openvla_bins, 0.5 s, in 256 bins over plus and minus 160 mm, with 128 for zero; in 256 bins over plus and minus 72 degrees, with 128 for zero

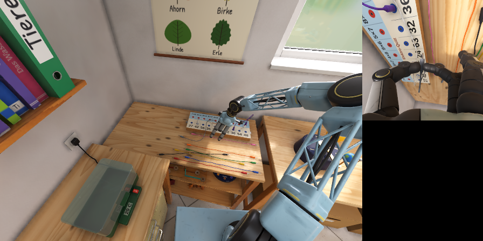R 285 43 1083, -17 49 86, -43 75 -51, 4, tips 0 -16 159, 30 95 176, 0 11 161, -30 107 171. Base. Camera 934, 0 -70 -72

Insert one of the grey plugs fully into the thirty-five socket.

90 104 173 143 109 165 0 128 128 128 128 128 128 128 128 128 128 128 128 128 128 128
